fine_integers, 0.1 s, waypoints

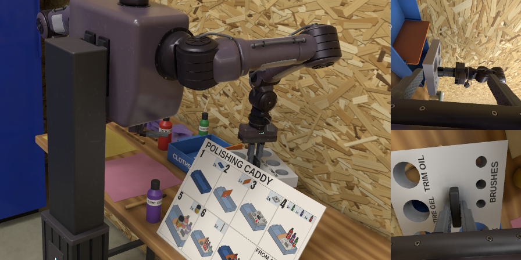R 446 -122 140, 0 0 -100, -91 42 0, 14. L 331 177 204, 70 -71 0, 0 0 100, 110. Base. Camera -707 -1033 846, 64 66 -39, 74 -67 8
44561,-12159,13984,16949,-26427,-12,1382,33107,17734,20391,14811,6080,6120,11000,0,0,0

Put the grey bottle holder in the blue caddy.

44728,-10497,14125,18742,-25168,-6,0,33104,17770,20414,14803,6185,6138,11000,-46,-29,0
